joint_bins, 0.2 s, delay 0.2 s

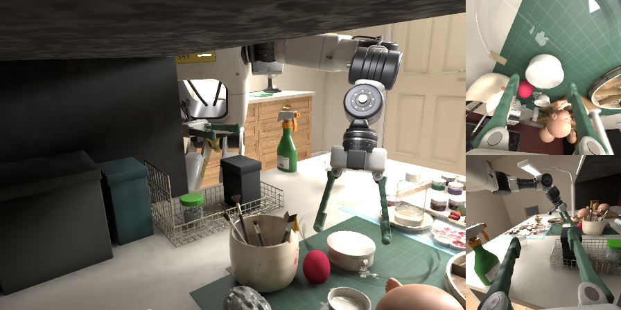R joints 70 16 -114 128 54 -26 -170, 328 165 182, 47 88 0, 88 -47 0, 106. L joints 102 58 -73 78 -61 -10 -92, 711 496 65, 41 -11 -91, 26 97 0, 106. Torso joints 365. Camera 1275 394 377, -94 -21 -27, -20 98 -5

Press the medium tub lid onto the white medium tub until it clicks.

128 128 128 128 128 128 128 219 133 144 136 155 116 129 142 218 128
